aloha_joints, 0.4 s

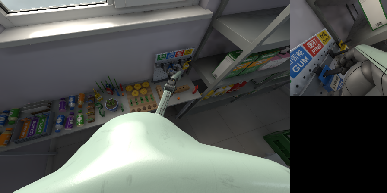R joints 32 13 92 -1 -29 78, 713 -342 1033, 94 10 -33, 12 -99 2, 58, tips 20 17 149, 31 95 150, 8 95 150, -14 49 79. Torso joints 716. Base. Camera 97 -10 1679, 50 -7 -87, -14 -99 0
[0.552, 0.222, 1.598, -0.022, -0.505, 1.365, 0.51, 0.020, 0.017, 0.149, 0.031, 0.095, 0.150, 0.008, 0.095, 0.150, -0.014, 0.049, 0.079, 0.716, 0.000, 0.000, 0.000]

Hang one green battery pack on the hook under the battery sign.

[0.632, 0.131, 1.827, 0.134, -0.646, 1.208, 0.51, 0.020, 0.016, 0.149, 0.031, 0.095, 0.150, 0.008, 0.095, 0.150, -0.014, 0.049, 0.080, 0.716, 0.000, 0.000, 0.000]
